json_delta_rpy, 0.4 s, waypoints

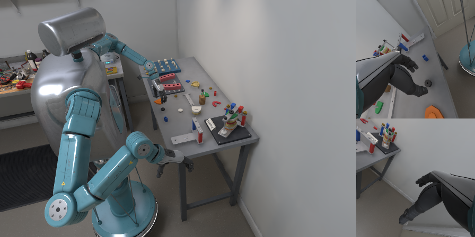R 307 -394 266, 0 0 -100, 100 0 0, 96, tips 15 -12 123, 21 106 124, 4 106 125. L 393 324 97, -1 1 -100, -41 91 1, 59, tips 16 -11 125, 24 -85 126, 6 -85 125. Base. Camera 206 -901 963, 19 74 -65, 96 -27 -4

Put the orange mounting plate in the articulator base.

{"right": {"position": {"x": 0.0, "y": -0.1, "z": -0.3}}, "left": {"position": {"x": 1.8, "y": 15.5, "z": -8.0}, "rotation": {"roll": -0.3, "pitch": -0.2, "yaw": 26.4}, "grip": 0.76, "thumb": {"thumb_x": -1.0, "thumb_y": 8.0, "thumb_z": -1.0}, "index": {"index_x": 0.0, "index_y": -6.0, "index_z": 0.0}, "middle": {"middle_x": 0.0, "middle_y": -6.0, "middle_z": 0.0}}, "base": {"forward": 0.1, "left": -0.1, "turn_left": 0.0}}
